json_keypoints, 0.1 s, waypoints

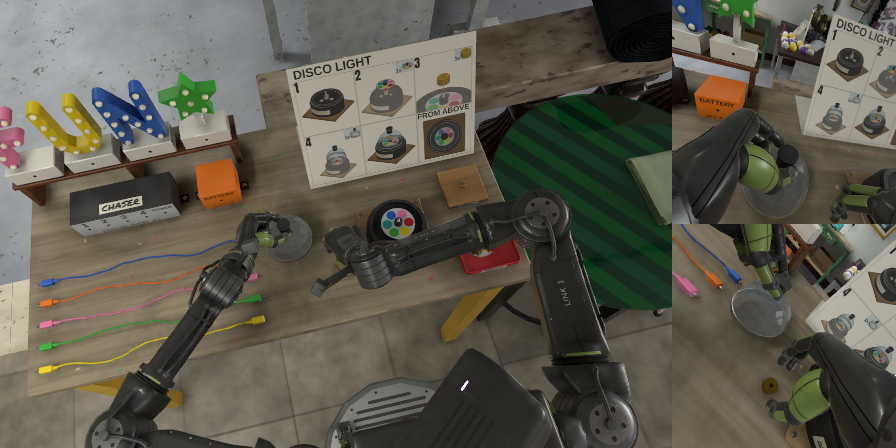R 460 85 45, 1 1 -100, 96 27 1, 50, tips 15 15 124, 24 79 126, 6 79 125, -10 40 66, -21 39 60. L 543 192 94, 22 -76 -61, -96 -28 0, 10, tips 15 -29 124, 15 -63 126, 6 -45 63, -10 -43 56, -22 -42 51. Base. Camera 81 135 1084, 41 -5 -91, -21 -98 -4
{"right": {"points": [458.6, 84.4, 164.9, 426.2, 76.0, 44.5, 493.2, 94.7, 45.2], "thumb": [14.8, 14.6, 124.4], "index": [23.7, 79.1, 125.6], "middle": [5.8, 79.2, 125.2], "ring": [-9.8, 40.4, 66.4], "little": [-21.4, 39.3, 59.8]}, "left": {"points": [516.9, 283.5, 167.0, 529.1, 188.1, 93.7, 557.8, 196.5, 93.6], "thumb": [15.3, -29.2, 124.0], "index": [15.1, -63.3, 125.7], "middle": [6.5, -44.9, 62.9], "ring": [-10.1, -43.1, 55.8], "little": [-22.0, -42.0, 51.0]}, "base": [0.0, 0.0, 0.000]}

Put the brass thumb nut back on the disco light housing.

{"right": {"points": [458.6, 84.3, 148.9, 431.3, 77.4, 28.5, 488.1, 93.3, 29.2], "thumb": [14.8, 19.6, 124.4], "index": [23.7, 74.1, 125.6], "middle": [5.8, 74.2, 125.2], "ring": [-10.6, 40.5, 66.3], "little": [-20.6, 39.3, 59.1]}, "left": {"points": [516.9, 282.7, 167.0, 533.9, 188.7, 93.8, 553.1, 194.3, 93.7], "thumb": [16.1, -40.1, 121.0], "index": [17.2, -52.8, 122.6], "middle": [6.4, -44.9, 63.0], "ring": [-10.2, -43.4, 55.5], "little": [-21.6, -42.0, 51.2]}, "base": [-0.1, 0.2, 0.000]}
